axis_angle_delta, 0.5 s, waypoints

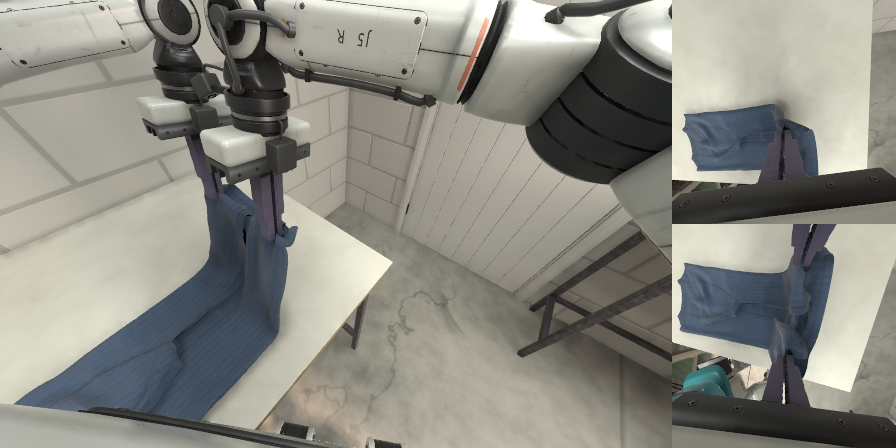R 385 153 229, -13 9 -99, 86 -48 -16, 4. L 473 302 229, -14 9 -99, 86 -49 -16, 4. Base. Head 8 46. Camera 150 11 503, 69 10 -72, 14 -99 0

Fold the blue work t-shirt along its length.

right position: -5.3 3.1 2.5; rotation: 0.45 0.89 -0.01 5.5; gripper: 0.0
left position: -5.1 3.0 2.4; rotation: 0.50 0.87 -0.01 5.6; gripper: 0.5
base: 0.0 0.0 0.0
head: 0.1 0.0
